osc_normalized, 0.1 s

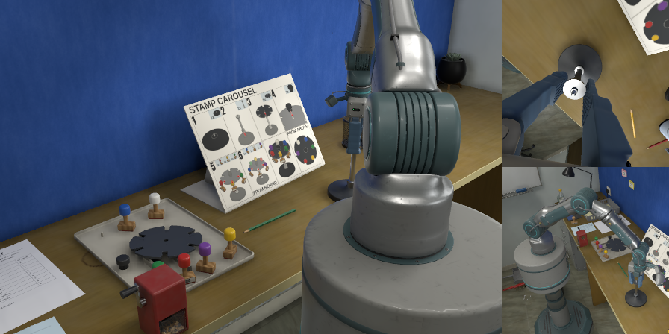R 528 -409 141, 0 1 -100, 66 -75 0, 31. Base. Camera -465 636 755, 74 -52 -43, -58 -81 -1

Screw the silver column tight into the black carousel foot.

[-0.020, -0.006, 0.000, -0.003, 0.000, -0.334, 1.00, 0.000, 0.000, 0.000]
